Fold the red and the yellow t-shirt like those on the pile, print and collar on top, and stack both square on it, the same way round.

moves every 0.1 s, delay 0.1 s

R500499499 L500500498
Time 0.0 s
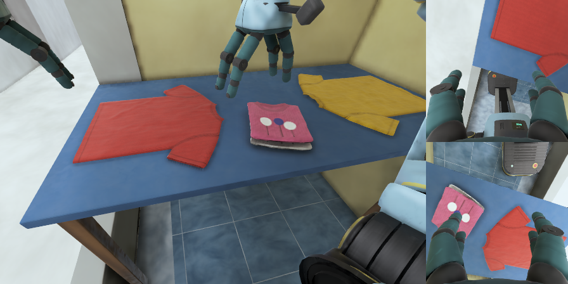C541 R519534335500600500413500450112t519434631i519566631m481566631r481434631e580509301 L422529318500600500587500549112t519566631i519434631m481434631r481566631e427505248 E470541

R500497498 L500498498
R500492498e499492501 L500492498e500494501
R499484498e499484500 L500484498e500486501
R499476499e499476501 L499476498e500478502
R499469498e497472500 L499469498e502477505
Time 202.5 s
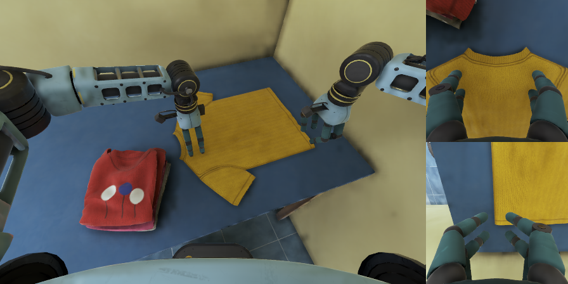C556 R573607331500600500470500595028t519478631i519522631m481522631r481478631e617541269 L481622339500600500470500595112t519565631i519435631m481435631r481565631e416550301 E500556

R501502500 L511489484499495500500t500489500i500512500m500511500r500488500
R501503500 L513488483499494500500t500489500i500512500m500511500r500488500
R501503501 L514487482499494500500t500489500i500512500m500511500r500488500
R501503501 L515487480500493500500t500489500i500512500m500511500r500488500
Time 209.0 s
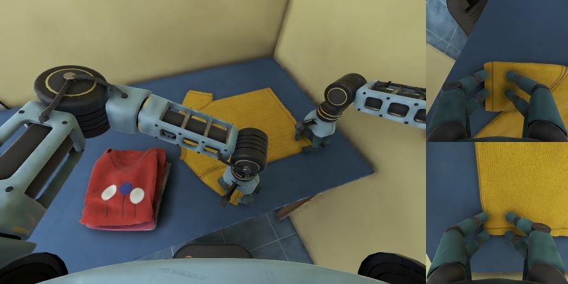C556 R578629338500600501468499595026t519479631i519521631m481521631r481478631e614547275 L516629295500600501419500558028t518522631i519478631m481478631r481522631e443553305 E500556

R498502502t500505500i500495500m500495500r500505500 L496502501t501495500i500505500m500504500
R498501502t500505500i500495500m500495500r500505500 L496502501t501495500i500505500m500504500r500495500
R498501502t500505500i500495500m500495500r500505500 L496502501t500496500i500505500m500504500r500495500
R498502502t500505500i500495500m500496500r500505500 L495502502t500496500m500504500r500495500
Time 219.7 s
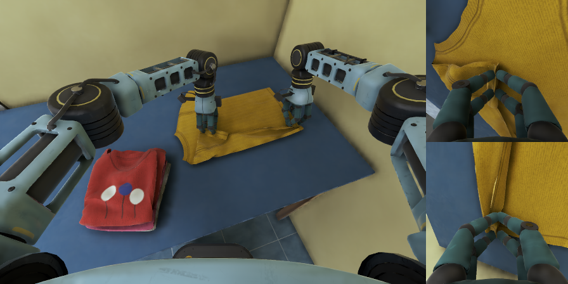C556 R572626357510594469470533590000t518497631i519506631m481506632r481492632e579554301 L495626350508596475522523595000t519506631i519490631m481488631r481503631e444559304 E500556

hold
hold
Rt500520486i500468476m500468476r500535475 Lt500480487i500534477m500534478r500470476
R499499499t500501496i500491492m500491492r500512491 Lt500498496i500512492m500513493r500493492
Rt500483500i500513499m500513499r500489498 L499499499501500500500t500515500i500491499m500492499r500516499
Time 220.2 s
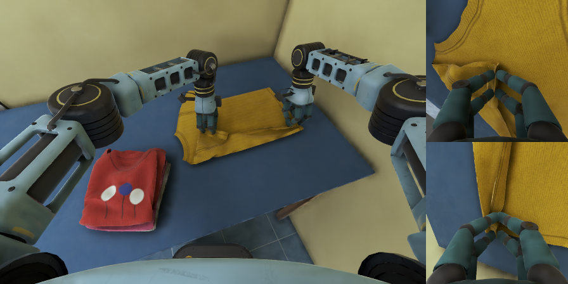C556 R572626357509594468470533589000t518497631i519506631m481506632r481491632e579554301 L495626350508596475522523595000t519506630i519490631m481488631r481503631e444559304 E500556

R498498499t500481501i500518500m500518500r500484499 Lt500518501i500485500m500487501r500520500
R498498499501500500500t500484502m500519501r500481501 L498499500t499519502i500482502m500483502r500522501
R498498500m500511501r500489501 L498498500501500500500t500508501i500490501m500490501r500512501
R499497501502500500500t500497500m500503500r500496500 L498498500502500500500t500501500m500497500r500504500
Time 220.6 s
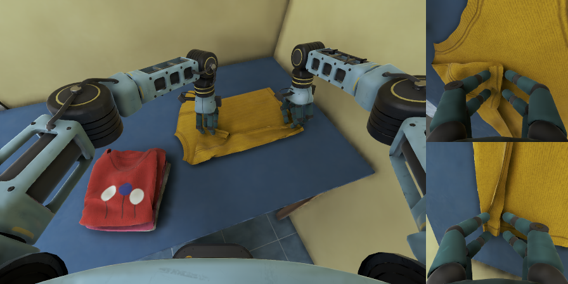C556 R571626357509594469470533590024t518479631i519519630m481521631r481479631e578554301 L495626350508597475522522595028t519523631i519479631m481479631r481521631e444559304 E500556

R498496502502500500500 L498497501r500499500
R498495502503500500500r500501500 L497496502503500501500
R497492504505500501500 L497492503504499501500
R497488506508500502500 L496488504506499502500
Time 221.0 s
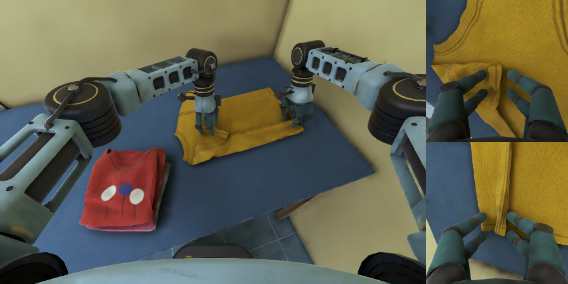C556 R571625359509595471470531590031t518476631i519523631m481525631r481475631e579554301 L495625351507597477522521595033t519524631i519475631m481476631r481525631e443559304 E500556

R497484507510500503500 L496484504507498503500
R496482507510500504500e516485494 L495483504507497503500
R496481506510500504500 L494482504507497503500
R496482505509500503500 L492483503507497502500
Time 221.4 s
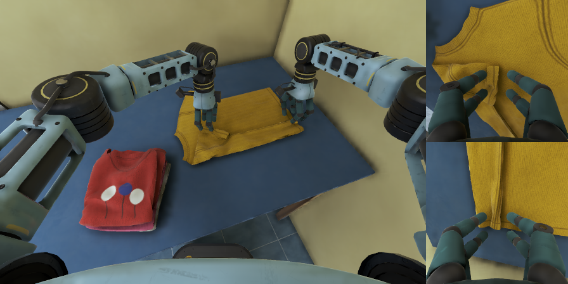C556 R570621361506598480469521593031t518476631i519524631m481525631r481476631e584550299 L494621353505599484520514597033t519524631i519475631m481476631r481524631e440556304 E500556

R496483503509500503500 L490483502507497502500
R496483502509500503500 L487484500507497502500
R495484501508500503500 L486484499506497502500
R495485500507500502500 L485485498506497502500
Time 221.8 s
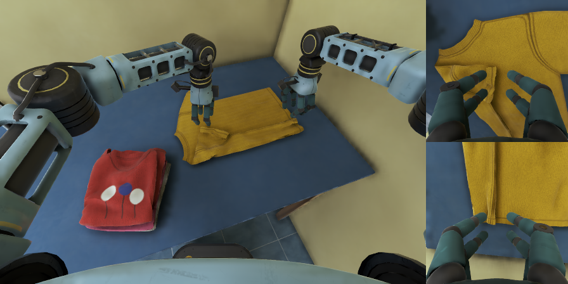C556 R569615363503599490468510594031t518476631i519524631m481525631r481476631e590545296 L491616354503600493516507598033t519524631i519475631m481476631r481524631e434552305 E500556

R495486499506500502500 L486486498505497502500
R496488499506500502500 L487488498504497502500
R497491499 L491492498
hold
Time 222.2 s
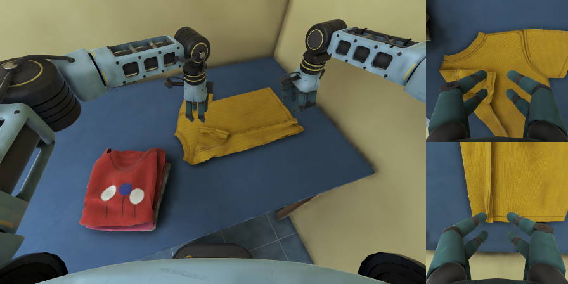C556 R568611364500600498468502595031t518476631i519524631m481525631r481476631e594543294 L486611354501600499512501599033t519524631i519475631m481476631r481524631e428548304 E500556

hold
hold
hold
hold
B503501500
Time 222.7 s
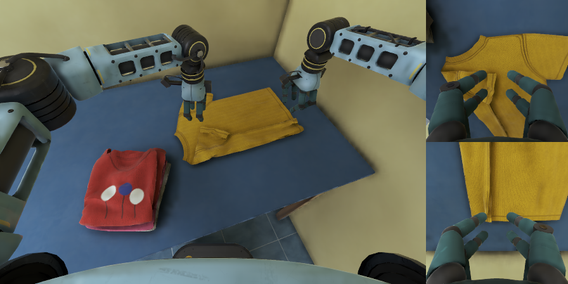C556 R567610364500600500468500595031t518476631i519524631m481525631r481476631e595543293 L485610354500600500512500599033t519524631i519475631m481476631r481524631e427548304 E500556

B511503501
B522507502
B533510503
B541513504
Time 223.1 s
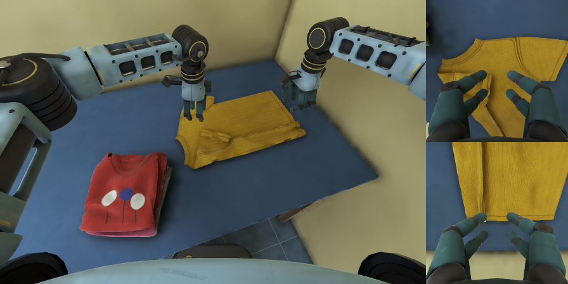C556 R567610365499600500468500595031t518476631i519524631m481525631r481476631e594543293 L485610355500600500512500599033t519524631i519475631m481476631r481524631e427548304 E500556

B546514504
B546514504
B543513504
L500498497501500500500 B536511503
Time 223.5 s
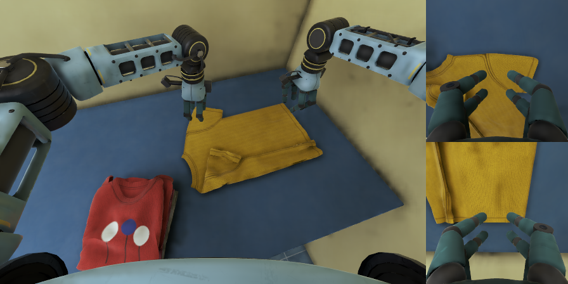C556 R567610364500600500468500595031t518476631i519524631m481525631r481476631e596543290 L485610354500600500512500599033t519524631i519475631m481476631r481524631e428548301 E500556

B528508502
L500498497 B516505502
hold
hold
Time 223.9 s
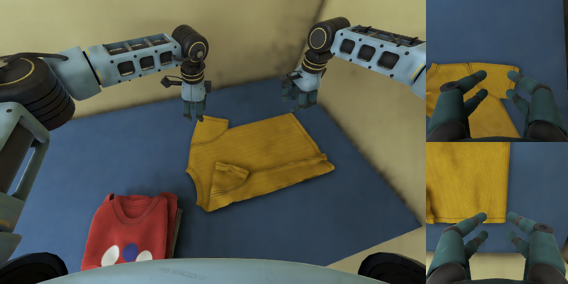C556 R567610363500600499468500595031t518476631i519524631m481525631r481476631e596542291 L485610353500600500512500599033t519524631i519475631m481476631r481524631e427547302 E500556

hold
hold
hold
hold
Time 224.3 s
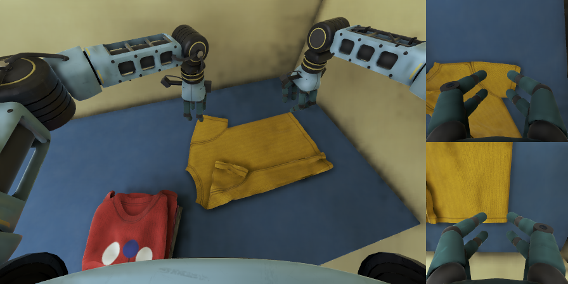C556 R567610364500600500468500595031t518476631i519524631m481525631r481476631e595543294 L485610354500600500512500599033t519524631i519475631m481476631r481524631e427548304 E500556

hold
hold
hold
hold
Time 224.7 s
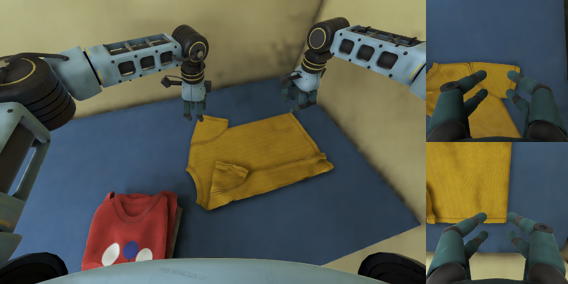C556 R567610364500600500468500595031t518476631i519524631m481525631r481476631e595543293 L485610354500600500512500599033t519524631i519475631m481476631r481524631e427548304 E500556

hold
hold
hold
R500501499 L503502501500501500500
R501504499500501500500 L507504504500502500500
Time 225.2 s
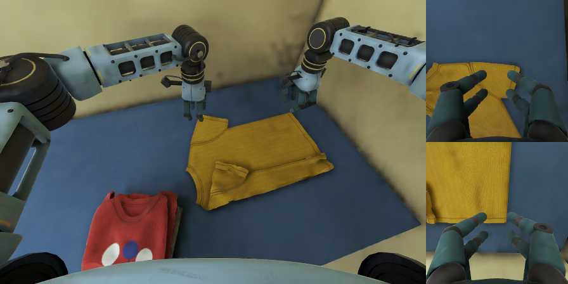C556 R567610364500600500468500595031t518476631i519524631m481525631r481476631e595543293 L485610354500600500512500599033t519524631i519475631m481476631r481524631e427548304 E500556

R503508499 L511508507500503500500
R504510500 L513509509500503500500
R504512500500501500500 L514511509500503500500
R503513499 L514513509500503500500
